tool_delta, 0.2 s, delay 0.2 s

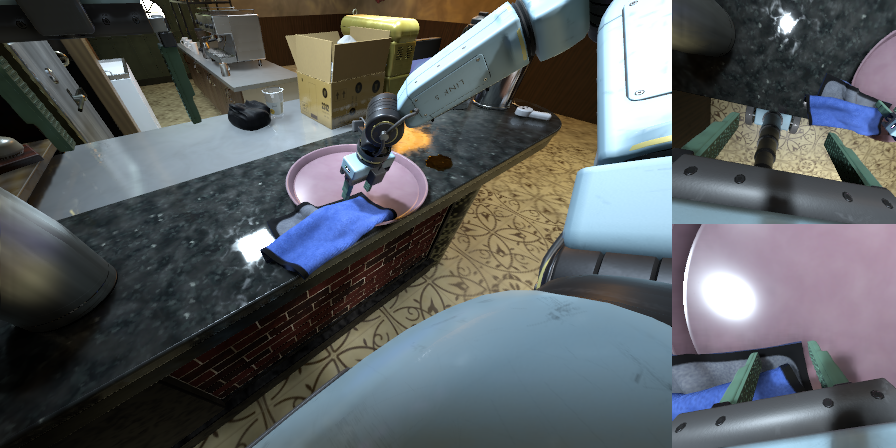R 55 360 479, -16 95 26, 84 -1 54, 60. L -221 99 253, 0 100 0, 82 0 57, 110. Camera 1397, 0 71 70, 100 0 0

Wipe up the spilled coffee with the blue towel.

R492499522500500500500 L500500500
